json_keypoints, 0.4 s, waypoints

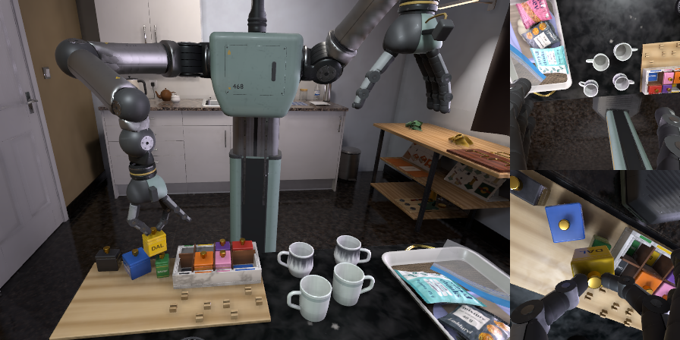R 502 -240 914, -4 4 -100, -66 75 5, 11, tips 0 -16 144, 23 84 143, 0 13 146, -23 87 141. L 567 291 1255, 0 0 -100, 0 -100 0, 126, tips 0 76 145, 23 -74 147, 0 -74 147, -23 -74 147. Base. Camera 1136 39 1322, -93 -3 -35, -4 100 2
{"right": {"points": [506.8, -244.0, 1033.4, 512.1, -251.4, 912.7, 491.5, -228.2, 914.4], "thumb": [0.0, -15.7, 144.2], "index": [23.0, 84.1, 142.6], "middle": [0.0, 13.1, 145.9], "ring": [-23.0, 87.1, 141.3]}, "left": {"points": [567.5, 290.7, 1375.5, 567.2, 217.7, 1255.5, 567.2, 363.8, 1255.5], "thumb": [0.0, 75.7, 144.9], "index": [23.0, -74.1, 146.5], "middle": [0.0, -74.1, 146.5], "ring": [-23.0, -74.1, 146.5]}, "base": [0.0, 0.0, 0.000]}

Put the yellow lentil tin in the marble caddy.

{"right": {"points": [462.1, -153.1, 1031.2, 461.0, -156.5, 910.9, 455.3, -137.3, 912.0], "thumb": [0.0, -5.8, 140.0], "index": [23.0, 82.2, 143.5], "middle": [0.0, -3.7, 138.9], "ring": [-23.0, 88.9, 140.4]}, "left": {"points": [567.5, 291.8, 1375.0, 567.2, 218.6, 1255.2, 567.2, 364.7, 1254.9]}, "base": [-0.1, -0.1, 0.000]}
